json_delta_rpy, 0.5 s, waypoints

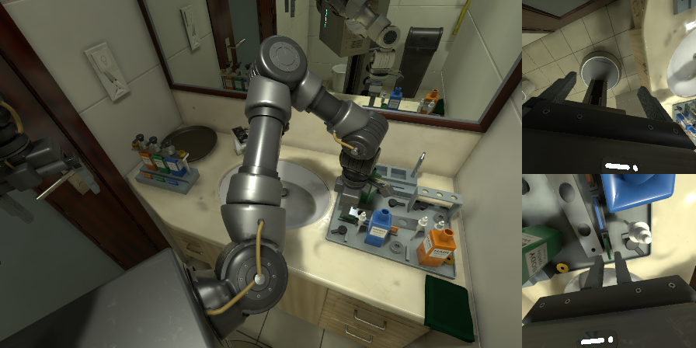R 166 -631 66, 0 0 -100, -55 83 0, 20. L 386 -22 343, 0 0 -100, 0 -100 0, 110. Base. Camera -101 -212 690, 62 -33 -71, -54 -84 -9

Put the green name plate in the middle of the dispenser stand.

{"right": {"position": {"x": 1.3, "y": -0.6, "z": -31.0}}, "left": {"position": {"x": 0.2, "y": -0.7, "z": -0.1}}, "base": {"forward": 0.2, "left": 0.0, "turn_left": 0.1}}
